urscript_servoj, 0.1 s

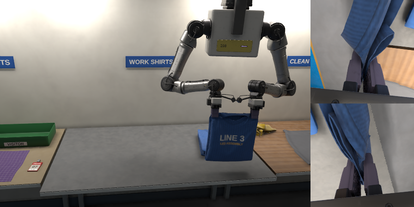R joints 0 25 -47 125 7 -98 -38, 291 -114 367, 22 1 -98, 98 0 22, 9. L joints -1 24 -46 125 6 -99 -38, 289 113 367, 21 0 -98, -98 0 -21, 8. Torso joints 767. Base. Camera 1685 -403 944, -94 -4 -35, -5 100 2
servoj([-0.0048, 0.4378, -0.8213, 2.1892, 0.1240, -1.7067, -0.6576]) # right
rq_move(231) # right
servoj([-0.0197, 0.4193, -0.8074, 2.1888, 0.1055, -1.7238, -0.6705]) # left
rq_move(233) # left
set_torso([0.767])
set_base([0.000, 0.000, 0.0000])

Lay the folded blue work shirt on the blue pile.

servoj([-0.0492, 0.4525, -0.8335, 2.2268, 0.1238, -1.7278, -0.6395]) # right
rq_move(241) # right
servoj([-0.0616, 0.4274, -0.8217, 2.2228, 0.1039, -1.7486, -0.6511]) # left
rq_move(242) # left
set_base([0.000, 0.000, 0.0004])
